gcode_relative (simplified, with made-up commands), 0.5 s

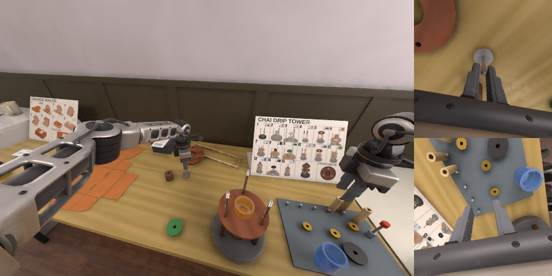R 460 -320 202, 0 0 -100, -98 18 0, 33. L 588 228 69, 0 0 -100, -87 -49 0, 12. Base. Camera 127 19 551, 82 18 -54, 21 -98 0

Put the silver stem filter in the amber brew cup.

T2 G91 G1 X-0.8 Y-1.2 Z11.7 A0.0 B0.0 C0.0 S0.0
